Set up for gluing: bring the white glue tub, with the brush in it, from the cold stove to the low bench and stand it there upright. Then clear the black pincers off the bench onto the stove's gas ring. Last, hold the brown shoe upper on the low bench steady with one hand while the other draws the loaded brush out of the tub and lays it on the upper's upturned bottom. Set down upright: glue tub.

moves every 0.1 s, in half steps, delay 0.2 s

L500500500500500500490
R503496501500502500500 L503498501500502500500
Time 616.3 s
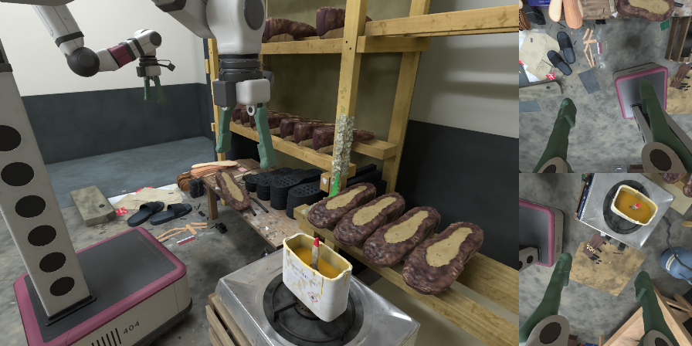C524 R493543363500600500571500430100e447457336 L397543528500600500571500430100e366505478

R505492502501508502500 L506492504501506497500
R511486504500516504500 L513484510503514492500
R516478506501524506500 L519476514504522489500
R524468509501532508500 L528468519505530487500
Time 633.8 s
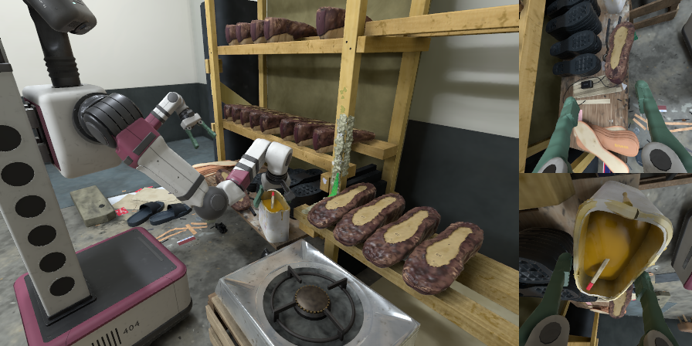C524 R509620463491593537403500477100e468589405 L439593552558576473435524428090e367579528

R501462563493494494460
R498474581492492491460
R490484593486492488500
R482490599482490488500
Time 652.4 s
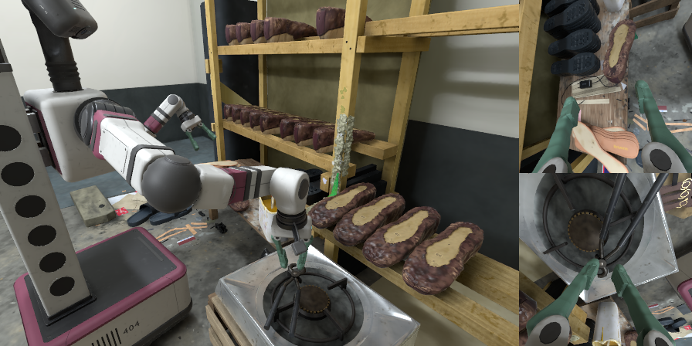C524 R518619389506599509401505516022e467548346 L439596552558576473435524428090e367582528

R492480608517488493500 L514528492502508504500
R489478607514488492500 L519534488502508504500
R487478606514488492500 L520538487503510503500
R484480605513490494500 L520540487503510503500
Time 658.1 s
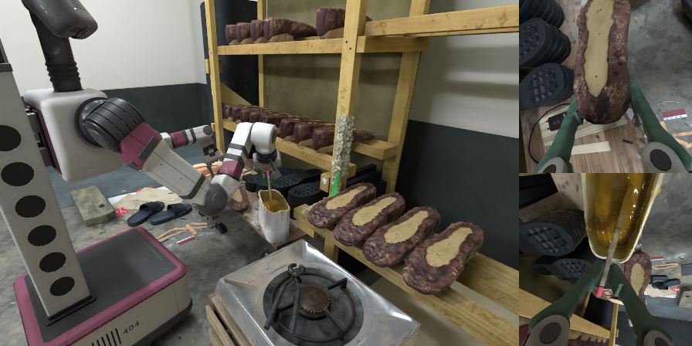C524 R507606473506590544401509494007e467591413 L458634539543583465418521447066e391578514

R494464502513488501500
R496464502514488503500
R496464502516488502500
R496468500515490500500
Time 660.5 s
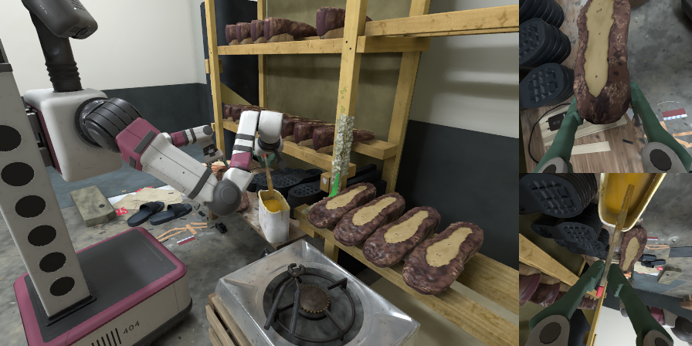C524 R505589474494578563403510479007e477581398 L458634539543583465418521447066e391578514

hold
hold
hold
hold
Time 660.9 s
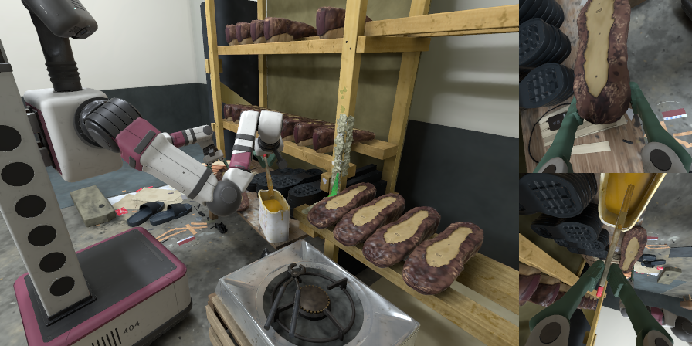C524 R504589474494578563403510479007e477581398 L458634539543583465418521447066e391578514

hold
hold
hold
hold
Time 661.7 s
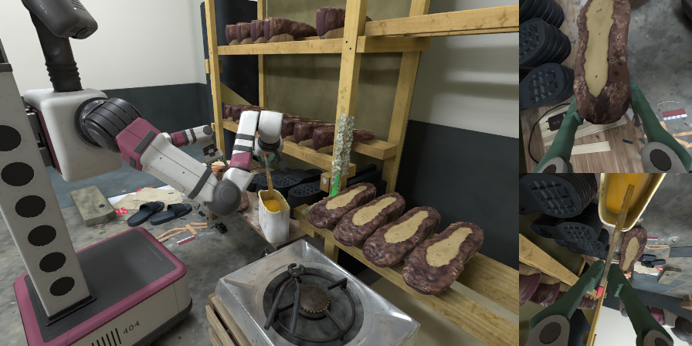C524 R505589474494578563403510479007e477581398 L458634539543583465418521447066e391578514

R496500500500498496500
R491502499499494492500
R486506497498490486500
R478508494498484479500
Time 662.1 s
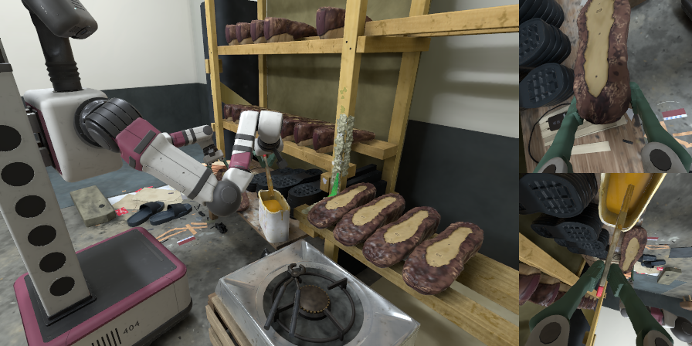C524 R504589474495578563403512478007e477582398 L458634539543583465418521447066e391578514

R474510489496476476500
R471510488497470473500
R470512487497466473500
R473512483496464476500
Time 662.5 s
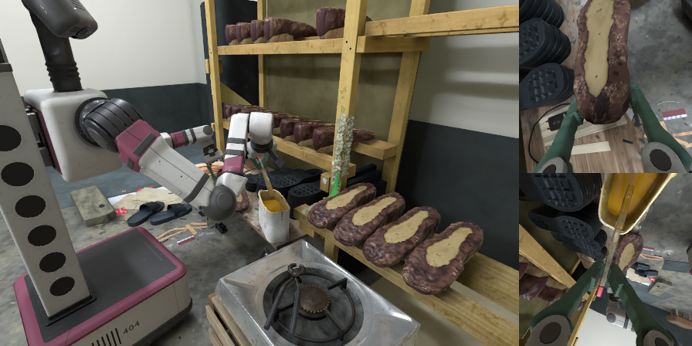C524 R500591473499579561409524466007e474585398 L458634539543583465418521447066e391578514

R476512480496462480500
R478512479497460482500
R481512476497460482500
R485512474498460481500
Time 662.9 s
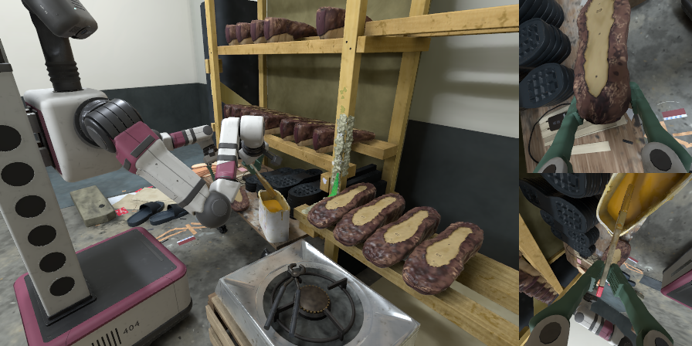C524 R494593469498581559428539443007e471588395 L458634539543583465418521447066e391578514

R486514473498460481500
R488516472498460481500
R493514473498460481500
R494514472498462481500
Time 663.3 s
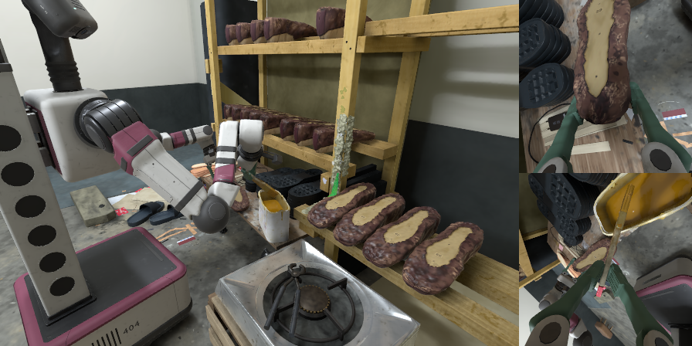C524 R490596464492583556455547424007e471587388 L458634539543583465418521447066e391578514

R496516471500462480500
R498516470500460480500
R503516471500460480500
R506516473502460480500
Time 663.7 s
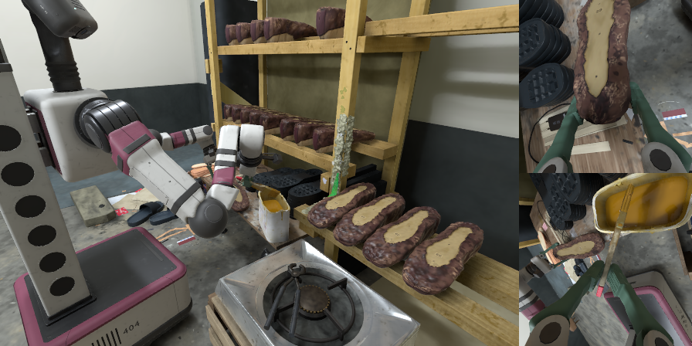C524 R489600457489584552487551415007e470585380 L458634539543583465418521447066e391578514

R508516473503460481500
R510516472505460481500
R514516472505460481500
R516516476505460481500
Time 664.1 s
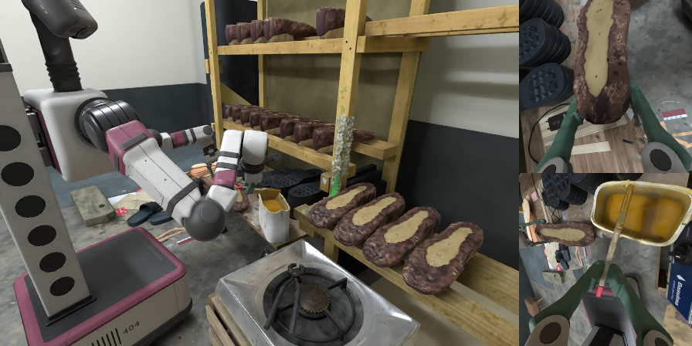C524 R490603451486586550521552417007e470581373 L458634539543583465418521447066e391578514

R518516477506460482500
R519514479506460484500
R520512481506462484500
R521512482507466486500
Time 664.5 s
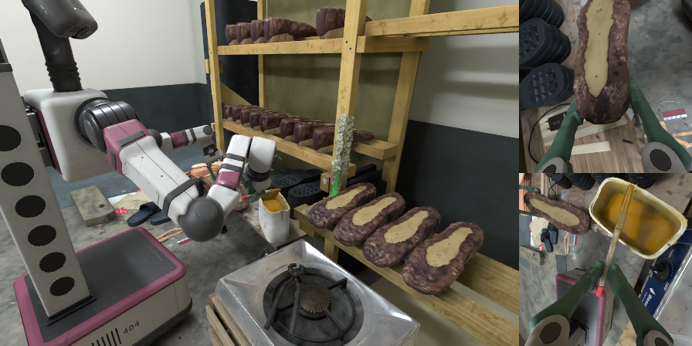C524 R493607446483586548552550430007e471577368 L458634539543583465418521447066e391578514

R517510484504472489500
R512506488503478492500
R507502495502486495500
R504500498501494497500
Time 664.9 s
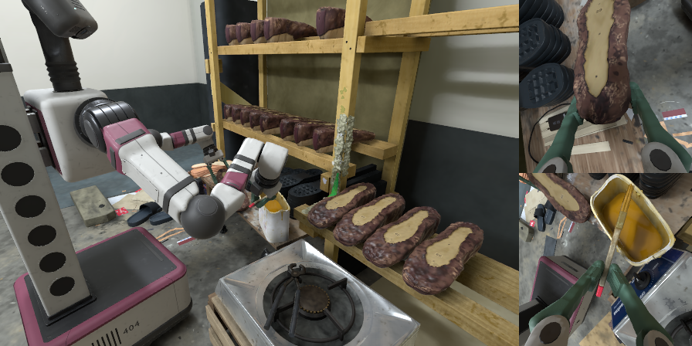C524 R498610441478585547574546450007e472574367 L458634539543583465418521447066e391578514

hold
R500500500
R500500500500500500500
hold
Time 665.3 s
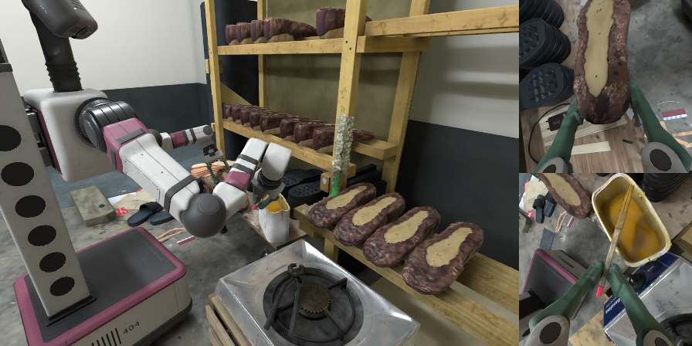C524 R498610441478586547577545454007e472574367 L458634539543583465418521447066e391578514

hold
R498500501
R497500503
R495500509503498501500
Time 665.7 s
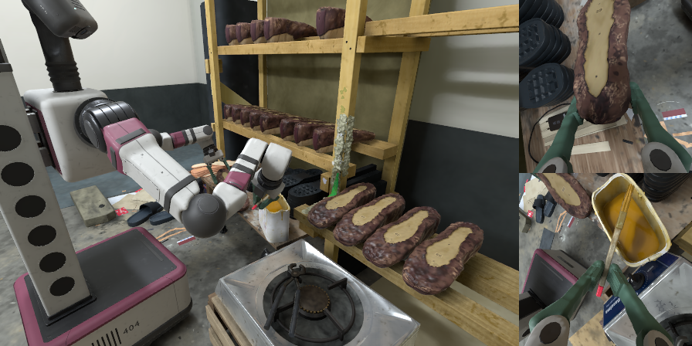C524 R498610441477586547577545454007e472574367 L458634539543583465418521447066e391578514

R491498524505492502500
R483498538505488502500
R473500555508482503500
R466500569511476504500
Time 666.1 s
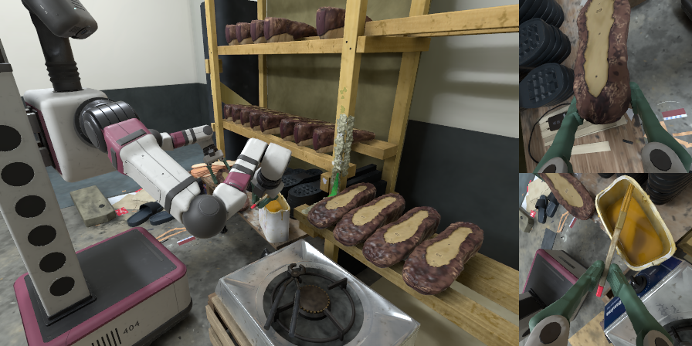C524 R497610443476584548577547457007e472576369 L458634539543583465418521447066e391578514

R461502577510472502500
R460504580508472503500
R459506583508472503500
R459508583508472503500
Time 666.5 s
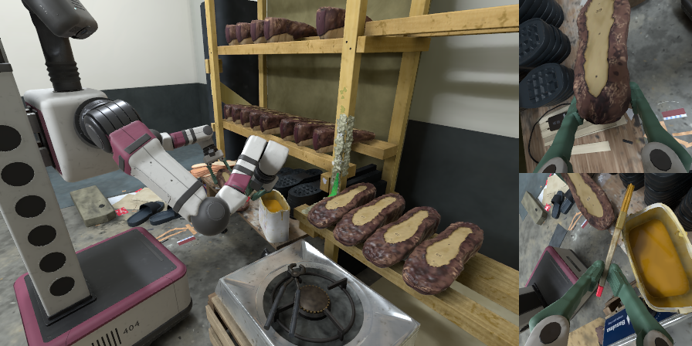C524 R490611458465580548582551474007e471586386 L458634539543583465418521447066e391578514

R459512583508474503500
R458514581508476503500
R458514579509474501500
R459516576507474497500
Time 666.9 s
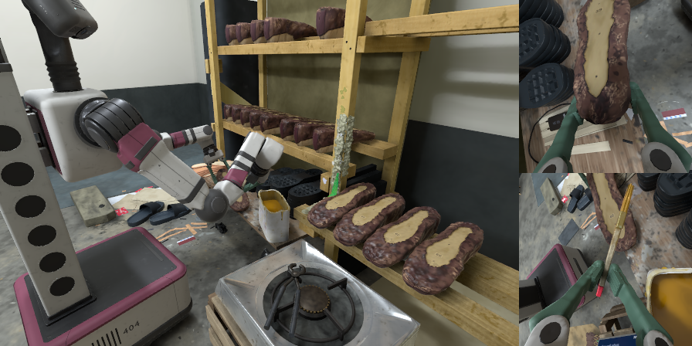C524 R480613478451576543583555498007e465592415 L458634539543583465418521447066e392578514

R458518570506472493500
R460516565504468489500
R464514559503470488500
R466514554502476488500
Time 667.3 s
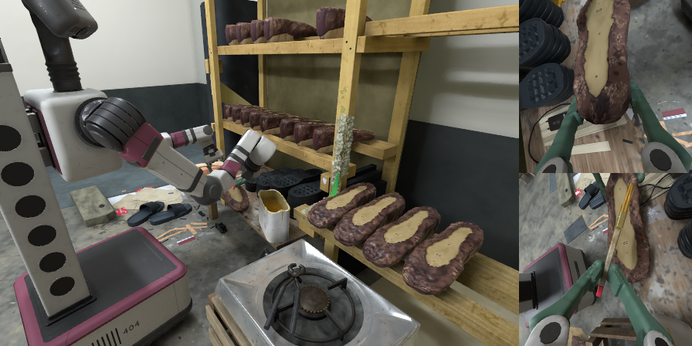C524 R472616493444575537583554516007e460590430 L458634539543583465418521447066e392578514

R473512549501484493500
R480510544500492496500
R485506537
R489504531
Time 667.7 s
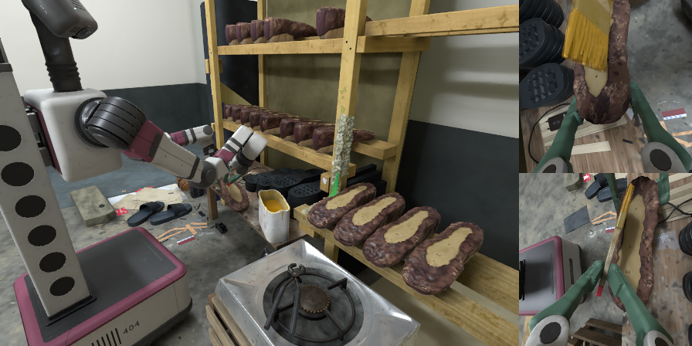C524 R464620505443578527581548533007e455584444 L458634539543583465418521447066e392578514

R494504522502500499500
R497502514
R499500507500500500500
hold
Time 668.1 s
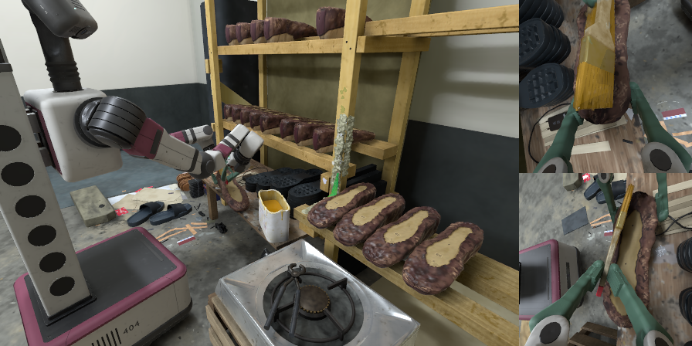C524 R462621512444579526582547534007e453580450 L458634539543583465418521447066e392578514

hold
hold
hold
hold
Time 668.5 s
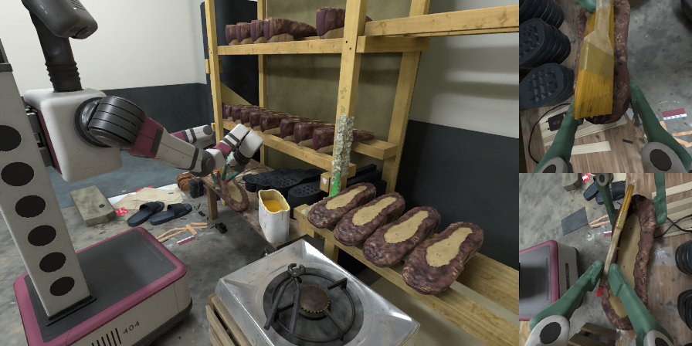C524 R462621513444579526582547534007e453579451 L458634539543583465418521447066e392578514

hold
hold
hold
hold
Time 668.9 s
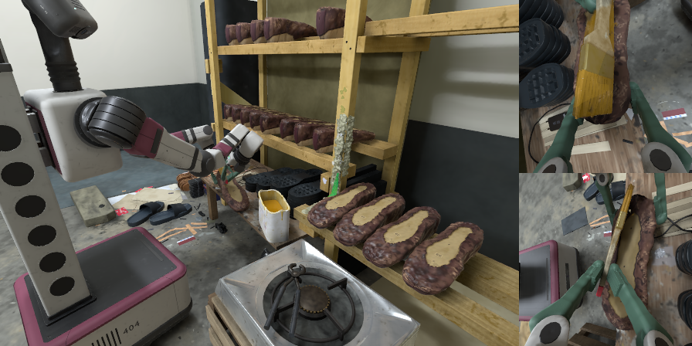C524 R462621513444579526582547534007e453579451 L458634539543583465418521447066e392578514

hold
hold
hold
hold
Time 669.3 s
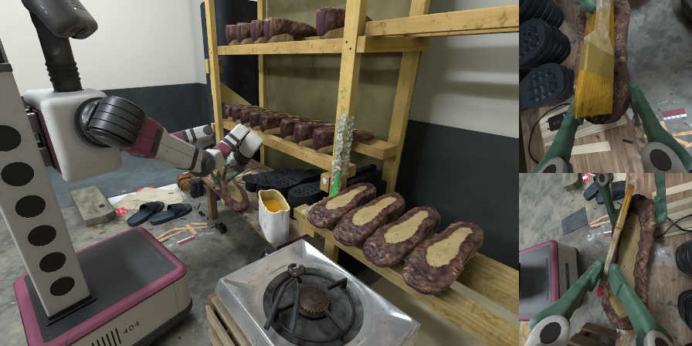C524 R462621513444579526582547534007e453579451 L458634539543583465418521447066e392578514

R497500503
R497502508503502501500
R494504511505504502500
R493506514508504503500
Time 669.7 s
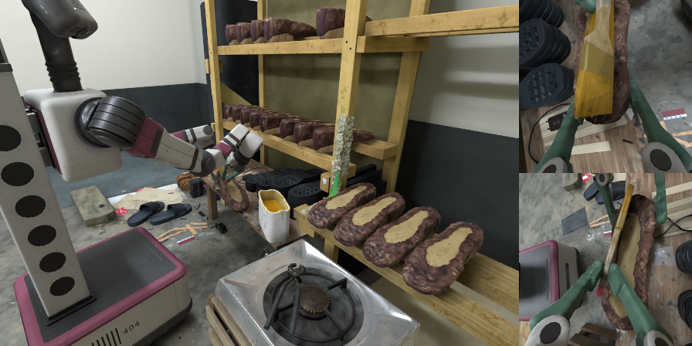C524 R461621513444579526582547534007e453579451 L458634539543583465418521447066e392578514

R493506514508504503500
R496506511505502502500
R499506507503502501500
R500506504
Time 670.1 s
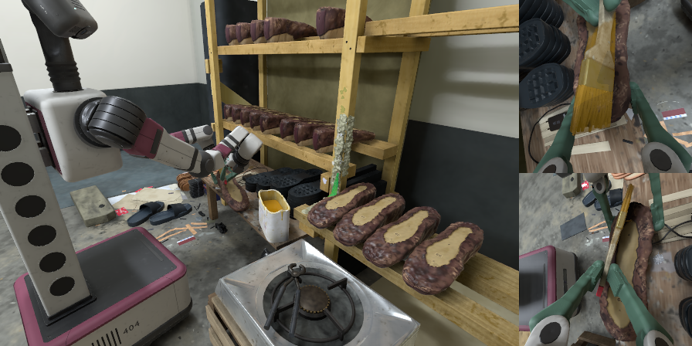C524 R460622516443576531582547534007e453580450 L458634539543583465418521447066e392578514

R499504503
hold
R500502500
hold
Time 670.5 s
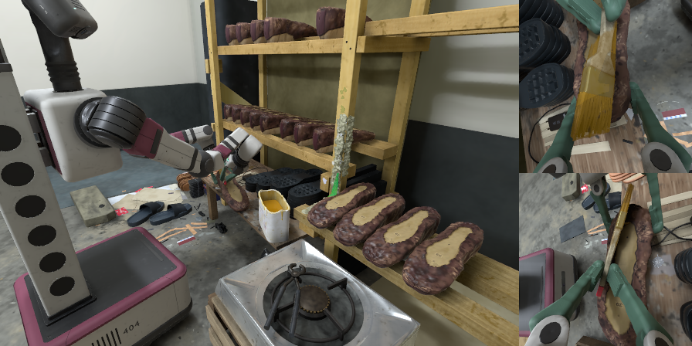C524 R460623517443575533581547534007e452579451 L458634539543583465418521447066e392578514

hold
R500502500500500500531
hold
hold
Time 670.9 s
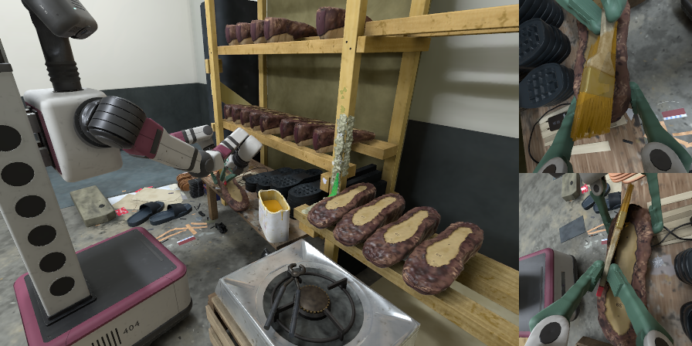C524 R460623517443575533581547534007e452580451 L458634539543583465418521447066e392578514

R500500500
R500500500497500499500
hold
hold
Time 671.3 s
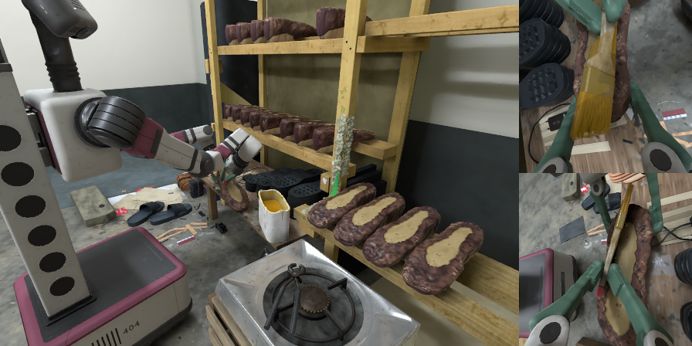C524 R460624517443575533581547534009e453580450 L458634539543583465418521447066e392578514

hold
hold
hold
R500502500
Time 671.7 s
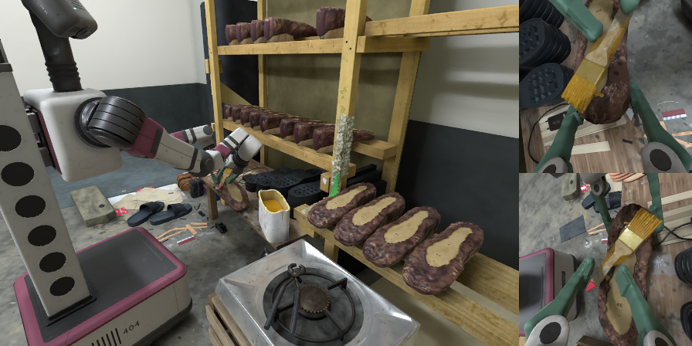C524 R460623517443576533582547534037e452579451 L458634539543583465418520447066e392578514

hold
R500500500
R500498500
R500496500
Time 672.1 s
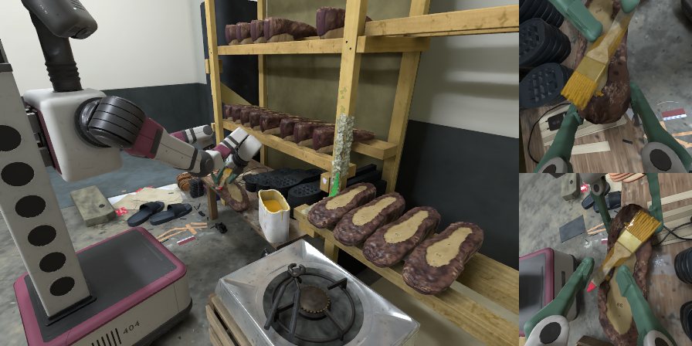C524 R460623517443576533582547534037e452579451 L458634539543583465418520447066e392578514

R500492500
R500490500
R500490500
R500492500
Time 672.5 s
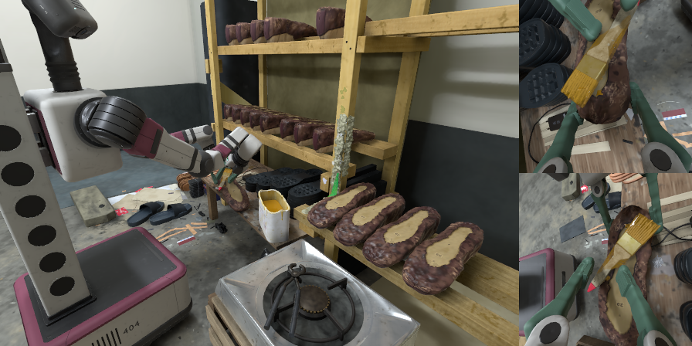C524 R460622517443576533582547534038e452579451 L458634539543583465418521447066e391578514

hold
hold
hold
hold
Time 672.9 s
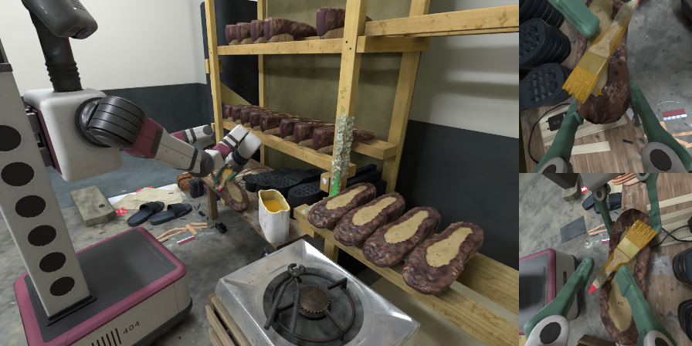C524 R460621517443576533582547534038e452579451 L458634539543583465418521447066e391578514

hold
hold
hold
R502494499
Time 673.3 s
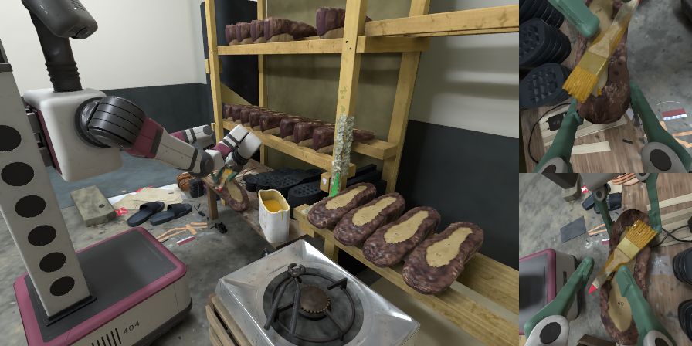C524 R460621517443576533582547534038e452579451 L458634539543583465418521447066e391578514

R505488496
R508480492
R511472489500498500522
R517468480
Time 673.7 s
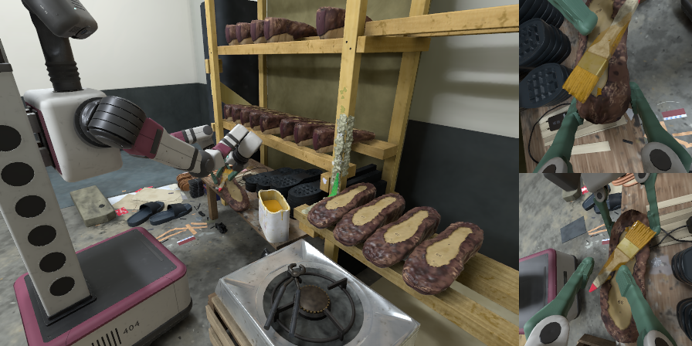C524 R460619517443576533582547534038e453580450 L458634539543583465418521447066e391578514

R525468467 L500502500500500500532
R529472461
R529474461
R522480471
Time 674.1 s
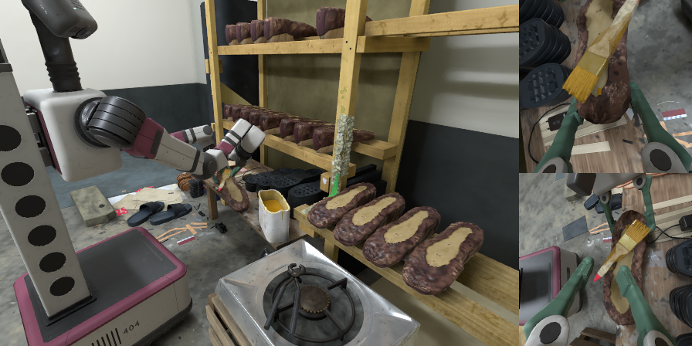C524 R465612511443576533582546534044e457581446 L458634539543583465418520447066e392577514

R515488480
R507494491 L501498502
L499496503
L495490509
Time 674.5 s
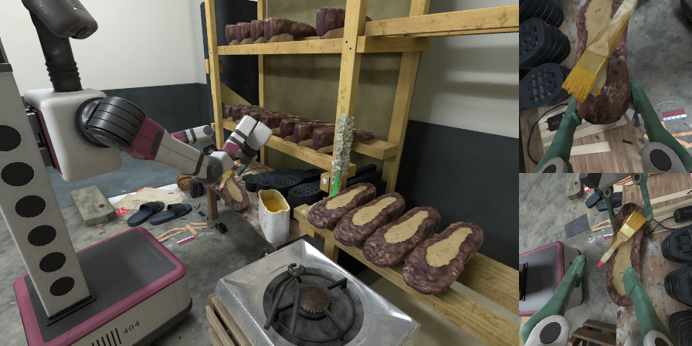C524 R469608506443576532582546534060e460581442 L458634539543583465418520447077e392578514

R500500500 L490486513
L488478518
L485472522
L481464526
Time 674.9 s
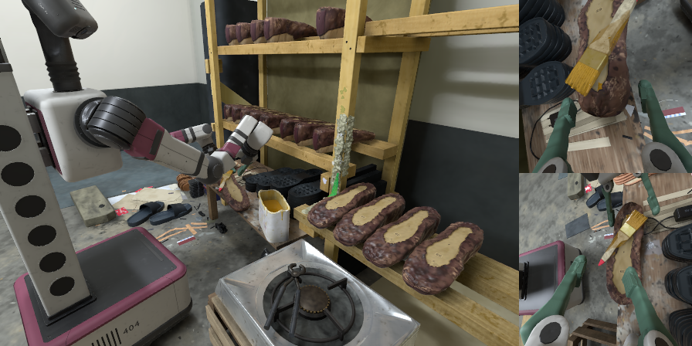C524 R470608505443576532581547535060e461581442 L457631541543583465418521447098e390578516

L477460527
L474458531
L476460530
L482468523
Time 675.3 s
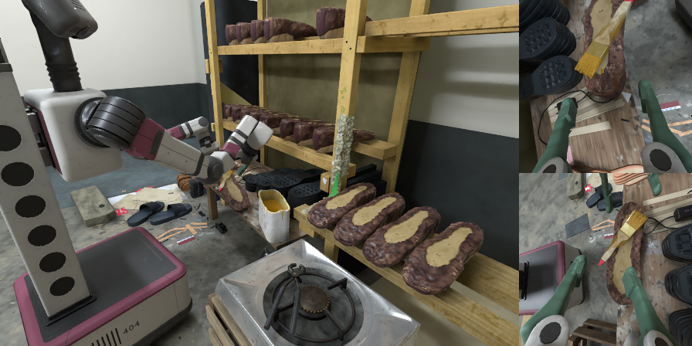C524 R470608505443576532581547535060e461581442 L453625546543583465418521447098e387577519

L487478514
hold
L498498501
L500500500
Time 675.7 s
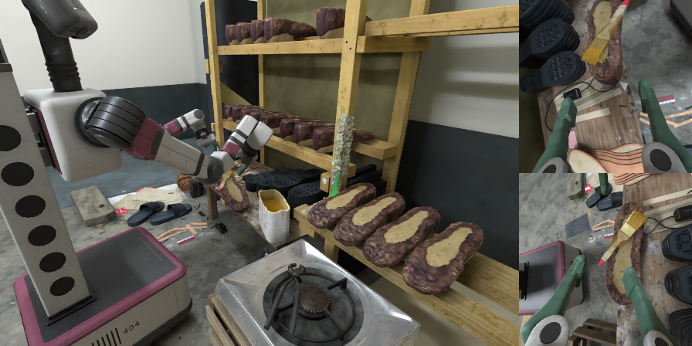C524 R470608505443576532581547535060e461581442 L449617551543583465418521447098e384576523

hold
hold
hold
hold
